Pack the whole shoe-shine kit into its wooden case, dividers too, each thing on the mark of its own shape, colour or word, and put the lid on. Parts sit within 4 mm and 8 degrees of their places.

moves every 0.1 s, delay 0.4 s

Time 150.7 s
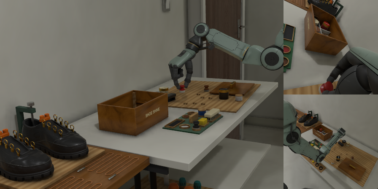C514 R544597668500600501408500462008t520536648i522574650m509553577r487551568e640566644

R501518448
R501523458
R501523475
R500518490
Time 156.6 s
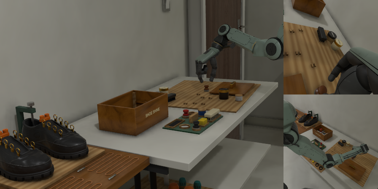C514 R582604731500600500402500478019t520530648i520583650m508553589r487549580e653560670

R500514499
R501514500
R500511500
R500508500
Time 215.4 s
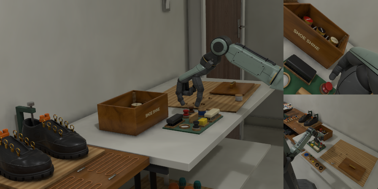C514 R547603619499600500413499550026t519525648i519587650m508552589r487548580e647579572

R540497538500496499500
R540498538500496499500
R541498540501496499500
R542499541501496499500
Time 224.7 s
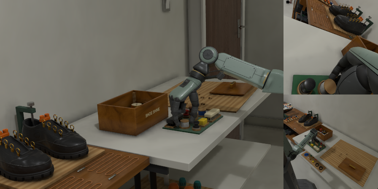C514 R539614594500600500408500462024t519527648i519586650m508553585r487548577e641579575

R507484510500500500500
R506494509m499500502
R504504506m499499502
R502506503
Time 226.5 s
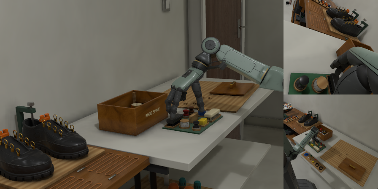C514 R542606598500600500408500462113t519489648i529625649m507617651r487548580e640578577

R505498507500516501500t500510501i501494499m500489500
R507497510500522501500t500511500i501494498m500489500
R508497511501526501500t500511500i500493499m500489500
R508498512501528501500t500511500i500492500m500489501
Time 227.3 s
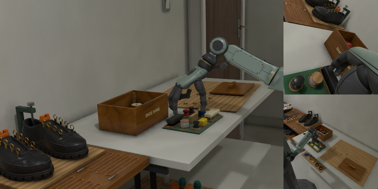C514 R545605602499600500400499495087t519503649i531611650m508607650r487548580e647579573

R505504507501517500500t500509500i500489500m500489500
R503505505501510500500t500509500i500489500m500489500
R501503502500505500500t500509500i500489500m500489500
Rt500510500i500489500m500495500
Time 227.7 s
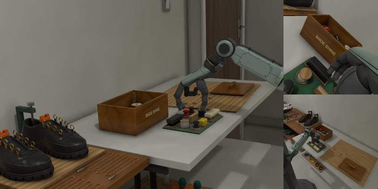C514 R549604608497600501407497537061t519516649i531599650m508593650r487548580e654580569

Rt500510500i500494500m500496500
Rt500504500i500494500
Rt500504500i500496500
R500501500t500503499i500497499m500498499r500500499
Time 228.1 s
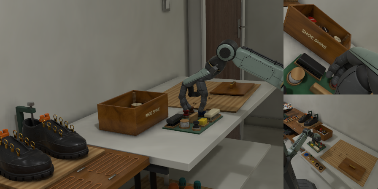C514 R550606610497600502416496554036t519527649i531585650m508579650r487548580e655580569

R500506500t500501500i500499500m500500499r500501500
R500512500t500501500
R500514500m500501500r500500501
R500514500m500500501
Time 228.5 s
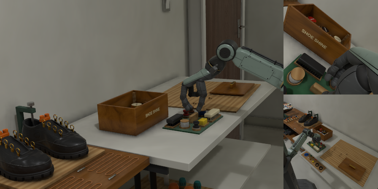C514 R550606610497600502416496554022t520535649i531576650m508575650r487548580e655580569

R500512500
R500509500
hold
hold
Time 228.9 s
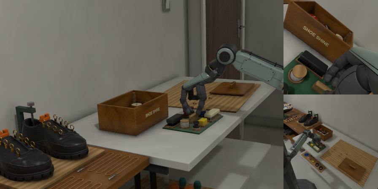C514 R550610610497600502416497554020t520537649i531576650m508575649r487549580e657580568

hold
R500499500t500504500i500496500m500496500
R500498500t500505500i500494500m500494500
Rt500505500i500494500
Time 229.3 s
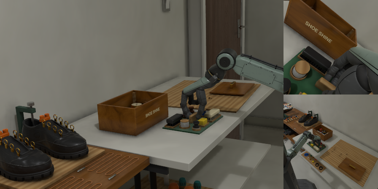C514 R550614610497600502416497554019t520537649i531575650m508575650r487548580e658580568

R500498500t500505500i500494500m500494500
R500498500t500506498i499497499m500497498r500500499
R500498500t501518494i498492497m499492496r500500497
R500497500t503528488i497487494m499488493r500500496
R500496500t504530487i498486494m499486493
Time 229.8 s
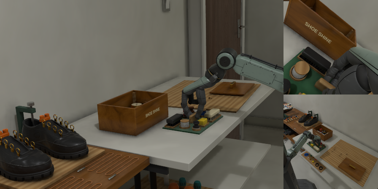C514 R550614610497600502416496554012t520540649i531571651m508571651r487548580e658580568

R500495500t504530488i498484494m499485493r500500496
R500494500
R500492500i497485494r500500497
R500491500r500501497
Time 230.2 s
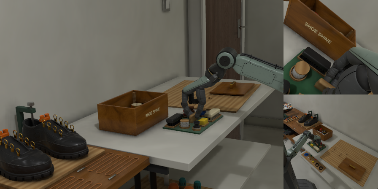C514 R550613610497600502416497554009t519542649i530570650m508570650r487548578e657580568

hold
Rr500501497
hold
Rr500501497
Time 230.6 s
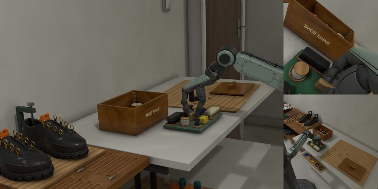C514 R550611610497600502416496554008t520542648i532569650m509570650r487548574e657580568

R501498500
R501495500
R500491500501500500500r500502499
R500488500
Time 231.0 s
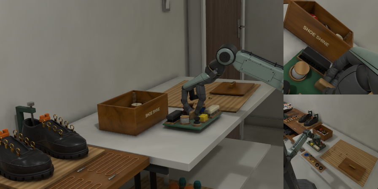C514 R550610610497600502416496554008t520542648i531569650m509569650r487550570e656580568

R500484500
R498472500
R495460500
R485452501
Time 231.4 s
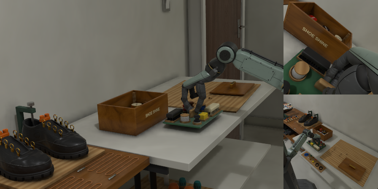C514 R550607610497600503416496554008t520542648i531569650m509569650r487551568e656580568

R474449501
R461455502
R452465502
R445476503
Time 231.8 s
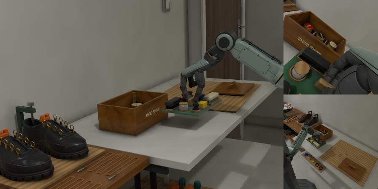C514 R549594610497600503416496554008t520542648i531569650m509569650r487552568e651580570

R441485503
R439494503
R438502503
R444510504501500501500
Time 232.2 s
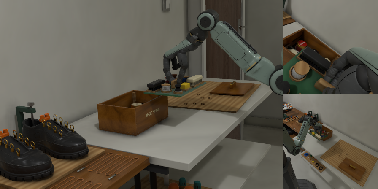C514 R530576612497600503416496554008t520542648i531569650m509569650r487552568e627576578

R452516503
R468517501
R483515501
R494509501
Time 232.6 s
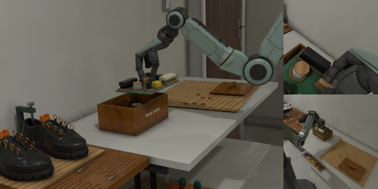C514 R503575614498600503416497554008t520542648i531569650m509569650r487552568e604566582

hold
hold
R501500500
hold
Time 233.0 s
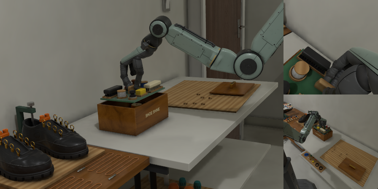C514 R491582615498600503416497554008t520542648i531569650m509569650r487552568e596561583

hold
R500500500501500501500
R500502501502500502500
R500503501502500501500
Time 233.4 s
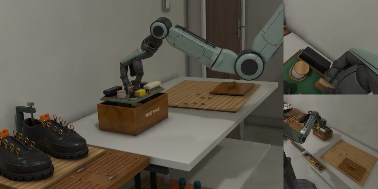C514 R491583615497600503416496554008t520542648i531569650m509569650r487552568e597562583

R501504500
R500503499501500500500
R500503499
R501502498
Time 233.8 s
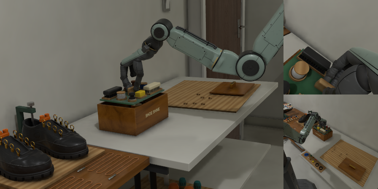C514 R491584615496600505416494554008t520542648i531569650m509569650r487552568e598562582

R501501497
R501501498499500500500
R500502499
R500504501498500499500
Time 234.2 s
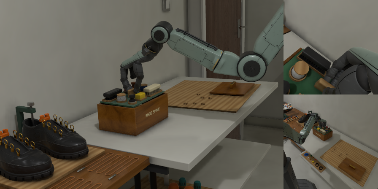C514 R491586615496600506416493554008t520542648i531569650m509569650r487552568e599563582

R500505502497500499500
R500503502
hold
hold
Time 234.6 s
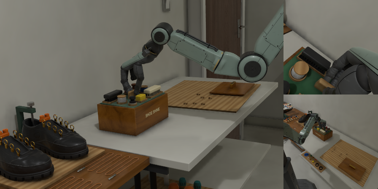C514 R491587615496600506416494554008t520542648i531569650m509569650r487552568e599563582

hold
hold
R500503500
R500507500
R500510500
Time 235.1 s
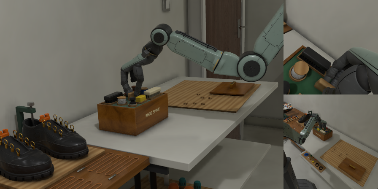C514 R491589615497600503416496554008t520542648i531569650m509569650r487552568e599563582

R500510499t505530488
R501510499
R501510500
R500508500
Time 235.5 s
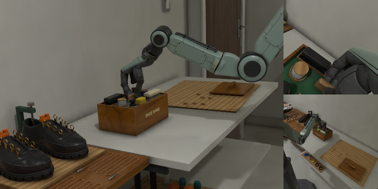C514 R491591615497600503416496554008t520542648i531569650m509569650r487552568e599563582

R500505500
R500502500
R500502500
hold
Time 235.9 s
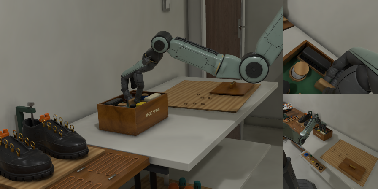C514 R491595615497600503416496554008t520542648i531569650m509569650r487552568e601564582

hold
hold
R501500500t502516495i498493498m499492497
Rt501500500i500499500m500499500
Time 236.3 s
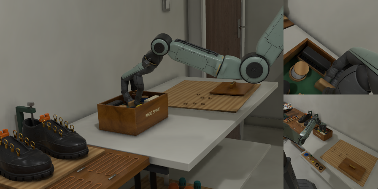C514 R491598615497600503416496554008t520542648i531569650m509569650r487552568e601564582

R501500500500500499500t500499500i500501500m500501500
R500500500
Rt500500499i500501499m500501499
Rt500500499m500501500
Rt500497500i500504500m500504500
Rt500497500
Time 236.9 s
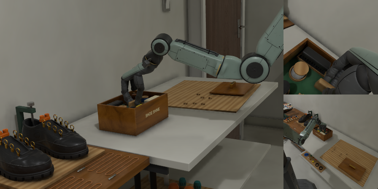C514 R491598615497600503416496554011t520540649i531570650m509570651r487552568e601564582

hold
Rt500499500r500498505
R500497500t500501500r500497508
R500493500m499500500r500497508
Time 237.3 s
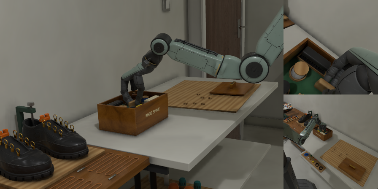C514 R491598615498600503416496554013t520539648i531571650m509572650r487552568e601564582

R503487503r500499506
R509483508r500499504
R519483517500499500500r500500503
R531487529
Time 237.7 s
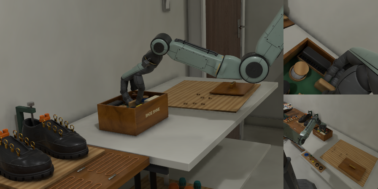C514 R491597615498600503416496554019t520537648i531575650m509575650r487550572e601564582

R540491539r500500501
R544494543499499500500
R545497544
R545499544500499499500
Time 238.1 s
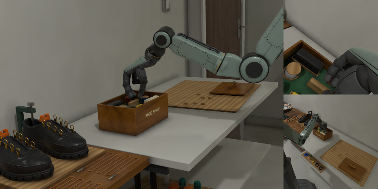C514 R495591619497600503416496553018t520538648i531575650m508575650r487548579e602565583

R545500543500499499500
R546501543500499499500
R546501544
R545502544500499499500
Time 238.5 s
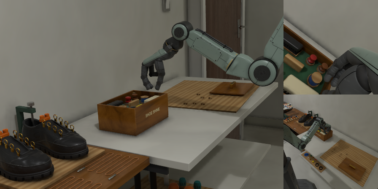C514 R514588637497600502415496552018t520538648i531575650m508575650r487549579e614569589

R544503543
R545504543500499500500
R545505544500499500500
R545505543
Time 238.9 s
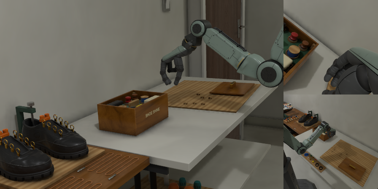C514 R535588656497600502414496551018t520538648i531575650m508575650r487549579e624572594

R545505543500499499500
R545505544
R545505544
R545506543501499500500
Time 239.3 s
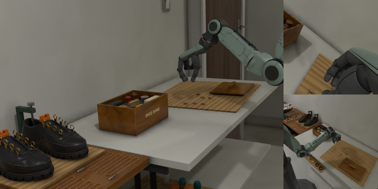C514 R556590675497600502413496549018t520538648i531575650m508575650r487549579e631572601

R545507543
R545508543500499499500
R545509542500499499500
R545510543
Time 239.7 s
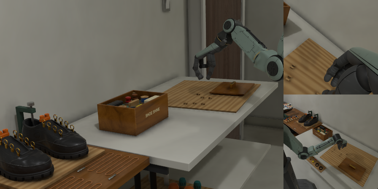C514 R576592694497600501412497548018t520538648i531575650m508575650r487549579e637570610

R542511540
R538512536501499500500
R530512528
R518511518
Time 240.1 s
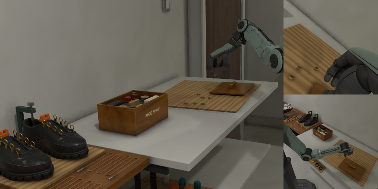C514 R594595710497600501411497546018t520538648i531575650m508575650r487548579e643565622

R508508508
R503503502
R500500500
hold
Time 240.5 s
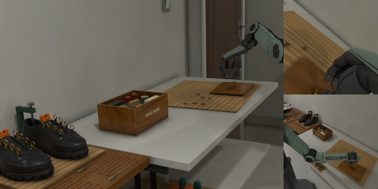C514 R614601728496600501411496545018t520538648i531575650m508575650r487548579e650557633

hold
R500506499t500498500i499501500m500501499
R500512499
R499515499i500501500m500501500
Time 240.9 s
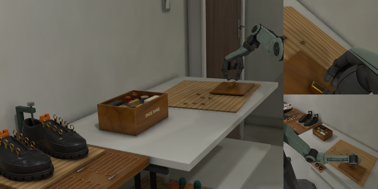C514 R616603730497600502411496545018t520538648i531575650m508575650r487548579e651556635

R499514500
R500511500
R500508500500500500500
R500504500
